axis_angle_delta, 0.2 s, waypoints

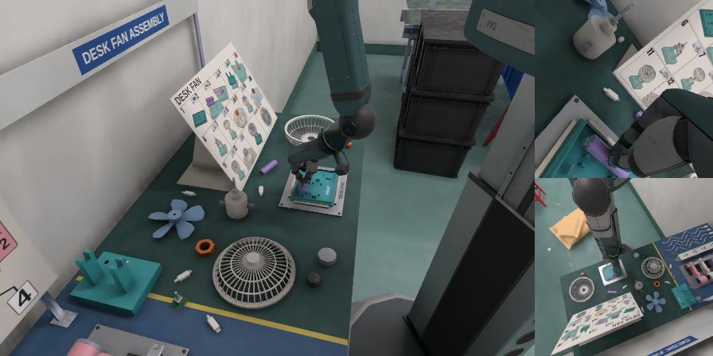R 301 -291 48, -12 -17 -98, 81 -58 1, 0, tips 14 43 124, 16 53 126, 6 43 71. Base. Camera 543 352 608, -17 -76 -63, -97 25 -4

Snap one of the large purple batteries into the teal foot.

position: 0.0 0.0 -1.2; rotation: 0.94 0.11 0.31 0.3; gripper: 0.1; thumb: 0.1 0.7 -0.2; index: 0.1 -0.7 -0.2; middle: 0.0 0.0 -0.1
base: 0.0 0.0 0.0
